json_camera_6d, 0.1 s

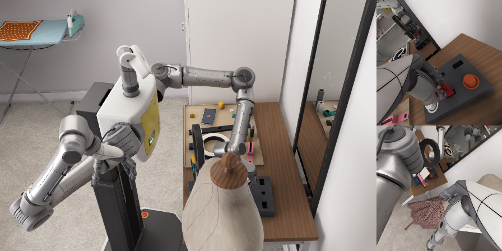R -246 168 1263, -5 88 48, 88 -19 43, 104, tips 9 -10 133, 25 112 135, 7 113 135, -11 113 131. L 274 274 1822, 4 76 65, -100 0 6, 9, tips 16 -37 134, 26 -62 135, 8 -62 135, -11 -46 60. Base. Camera 1515, -4 -76 -65
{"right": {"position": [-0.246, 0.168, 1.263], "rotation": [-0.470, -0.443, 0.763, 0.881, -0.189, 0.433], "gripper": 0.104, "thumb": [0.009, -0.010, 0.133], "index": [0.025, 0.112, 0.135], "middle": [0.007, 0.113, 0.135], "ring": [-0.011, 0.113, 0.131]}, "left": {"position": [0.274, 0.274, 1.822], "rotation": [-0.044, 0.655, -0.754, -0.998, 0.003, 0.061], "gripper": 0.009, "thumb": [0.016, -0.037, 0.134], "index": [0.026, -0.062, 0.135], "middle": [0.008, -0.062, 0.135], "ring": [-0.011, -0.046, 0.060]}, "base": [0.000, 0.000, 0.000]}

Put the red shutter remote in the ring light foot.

{"right": {"position": [-0.246, 0.168, 1.263], "rotation": [-0.470, -0.443, 0.763, 0.881, -0.189, 0.433], "gripper": 0.104, "thumb": [0.009, -0.010, 0.133], "index": [0.025, 0.112, 0.135], "middle": [0.007, 0.113, 0.135], "ring": [-0.011, 0.113, 0.131]}, "left": {"position": [0.275, 0.278, 1.825], "rotation": [-0.030, 0.651, -0.759, -0.998, 0.017, 0.054], "gripper": 0.000, "thumb": [0.015, -0.055, 0.128], "index": [0.024, -0.052, 0.132], "middle": [0.006, -0.054, 0.132], "ring": [-0.011, -0.046, 0.061]}, "base": [0.000, 0.000, 0.000]}
